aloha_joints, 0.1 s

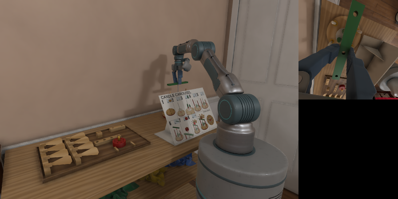R joints 18 48 46 -2 90 -116, 680 -226 281, -10 -1 -100, -99 -13 10, 25. Torso joints 154. Base. Camera -388 686 507, 83 -49 -25, -51 -86 0
[0.322, 0.841, 0.806, -0.037, 1.579, -2.019, 0.28, 0.154, 0.000, 0.000, 0.000]

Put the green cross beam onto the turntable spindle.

[0.324, 0.826, 0.872, -0.037, 1.527, -2.028, 0.00, 0.154, 0.000, 0.000, 0.000]
